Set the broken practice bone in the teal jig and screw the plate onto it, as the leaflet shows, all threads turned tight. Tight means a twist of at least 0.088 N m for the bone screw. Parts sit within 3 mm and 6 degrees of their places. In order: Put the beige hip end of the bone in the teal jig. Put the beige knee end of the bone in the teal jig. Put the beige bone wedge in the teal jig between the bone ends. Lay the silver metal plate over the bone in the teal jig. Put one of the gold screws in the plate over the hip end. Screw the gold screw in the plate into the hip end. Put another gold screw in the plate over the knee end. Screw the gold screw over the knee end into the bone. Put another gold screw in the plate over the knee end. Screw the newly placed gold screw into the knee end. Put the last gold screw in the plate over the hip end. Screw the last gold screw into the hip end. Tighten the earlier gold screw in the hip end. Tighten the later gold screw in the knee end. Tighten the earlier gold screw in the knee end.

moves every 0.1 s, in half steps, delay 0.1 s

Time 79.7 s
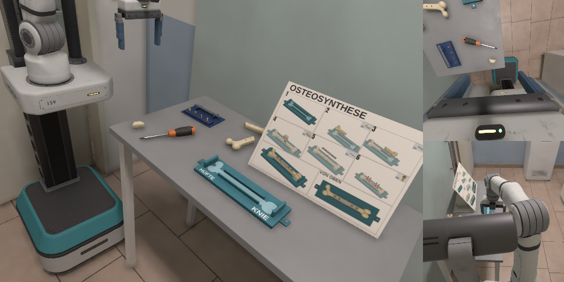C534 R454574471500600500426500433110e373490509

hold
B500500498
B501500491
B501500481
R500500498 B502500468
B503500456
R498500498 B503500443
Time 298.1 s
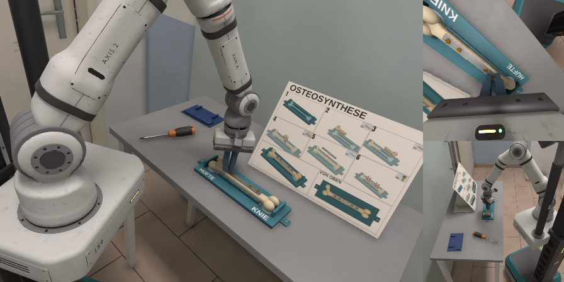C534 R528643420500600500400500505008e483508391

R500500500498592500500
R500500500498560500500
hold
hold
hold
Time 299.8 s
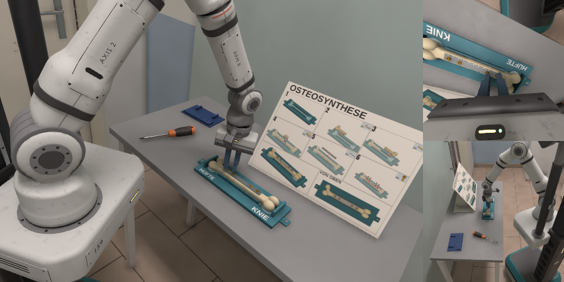C534 R530640418500600500400500509014e482507389

R513500485500390500500
R513500485500390500500
R515500485500390500500
R515500485500390500500
R515500485500388500500
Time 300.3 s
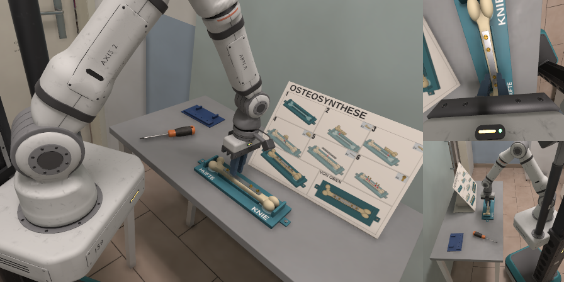C534 R534641414500600500431500428014e484508388

R515498485500388500500
R515498485500390500500
R515500487500390500500
R513500485500390500500
R513500485500390500500
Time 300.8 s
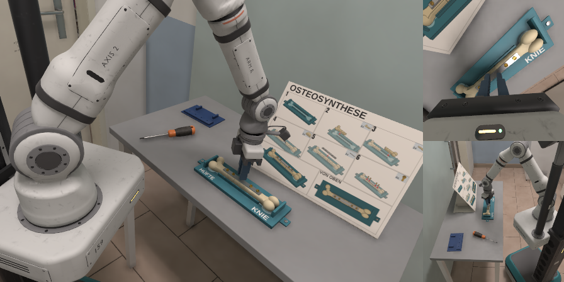C534 R538640411500600500523500403014e486509386

R515500485500390500500
R515500485500388500500
R515500485500388500500
R513500485500392500500
R511500489500408500500
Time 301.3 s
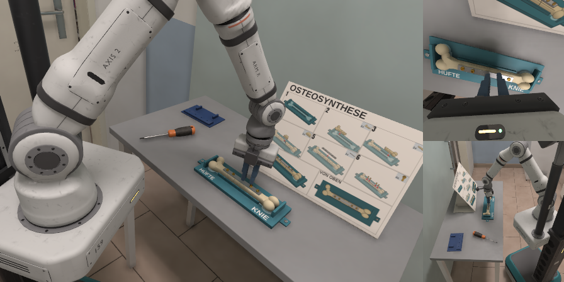C534 R542640407500600500595500467014e488509384

R509500491500430500500
R507498495500462498500
R502498498500486498500
hold
hold
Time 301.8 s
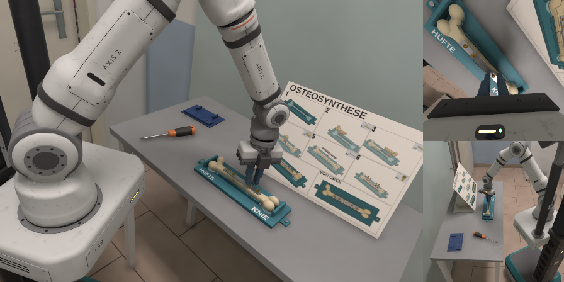C534 R544640405500600500598500519014e489510383

hold
R500506498
R501510494
R501512494
R500508498
hold
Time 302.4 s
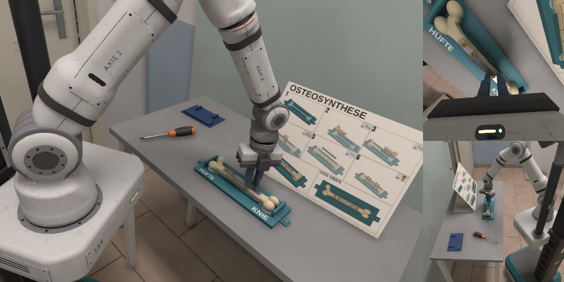C534 R544642404501600500598499519014e490510383

R500502502
R500500500500500502486
R500500500
R500500500500500500500
hold
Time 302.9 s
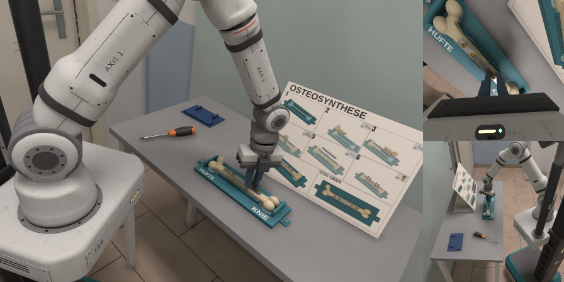C534 R544643404500600500598500519009e491511383

hold
hold
R500500500500548500500
R500500500500596500500
R500500500500616500500
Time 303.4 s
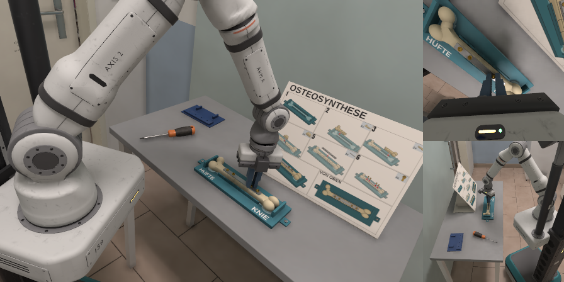C534 R544643404500600500599500486008e491511383

R500500500500616500500
R500500500500618500500
R500500500500618500500
R500500500500618500500
R498500500500618500500
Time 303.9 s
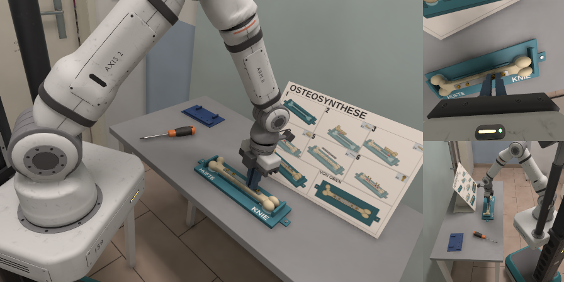C534 R544643404500600500536500407008e491511383

R498500500500618500500
R500500500500612500500
R500500500500586500500
R500500500500558500500
R500500500500544500500
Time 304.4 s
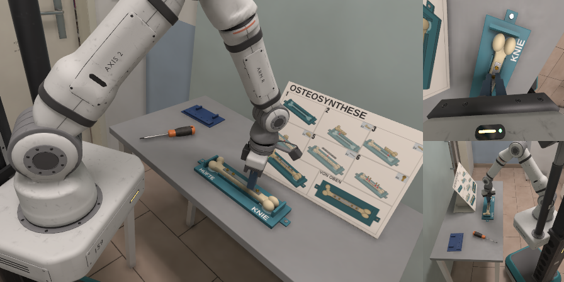C534 R544643404500600500457500410008e491511383

R500500500500540500500
R500500500500496500500
hold
hold
hold
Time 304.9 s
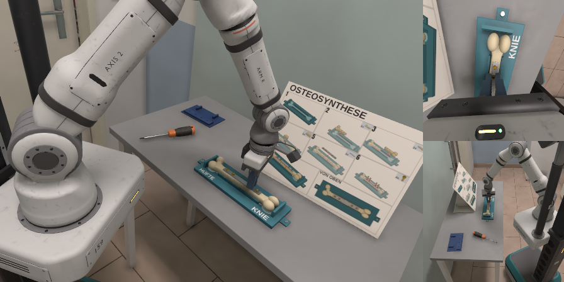C534 R544643404500600500448500414008e491511383

hold
R500500500500536500500
R500500500500572500500
R500500500500588500500
R500500500500588500500
R500500500500590500500
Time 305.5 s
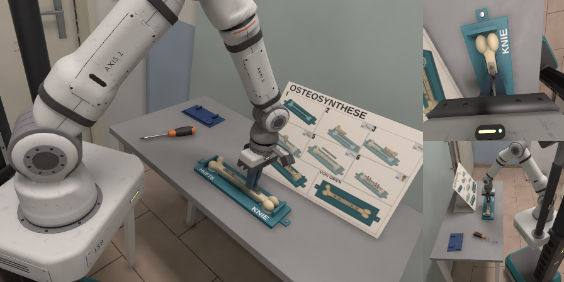C534 R544643404500600500414500448008e491511383

R500500500500590500500
R500500500500590500500
R500500500500590500500
R500500500500590500500
R500500500500584500500
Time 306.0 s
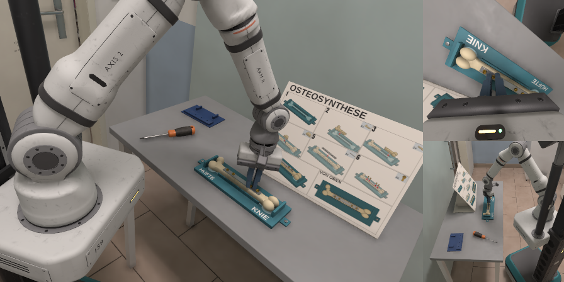C534 R544643404500600500402500518007e491511383

R500500500500554500500
R500500500500522500500
hold
hold
R500500500500500500510
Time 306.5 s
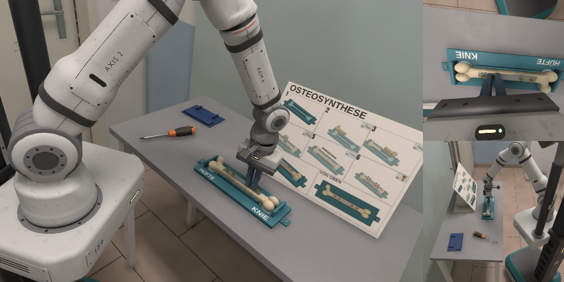C534 R544643404500600500417500556007e491511383

R500500500500500500507
hold
hold
hold
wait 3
R500490500500482500500
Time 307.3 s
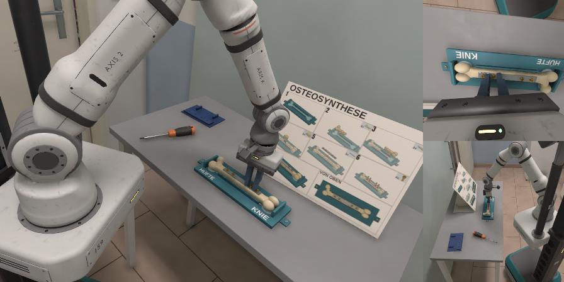C534 R544643404500600500417500556014e491511383

R502484498500460500500
R504486496500430500500
R504492496500406500500
R504496496500394500500
R504498496500392500500
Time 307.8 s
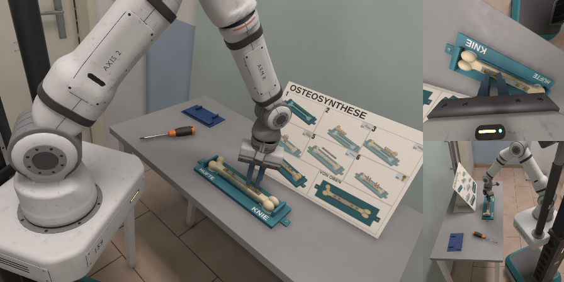C534 R545640403500600500400500503014e490510382

R504500496500390500500
R504500496500390500500
R503500494500390500500
R503500494500390500500
R505500494500390502500
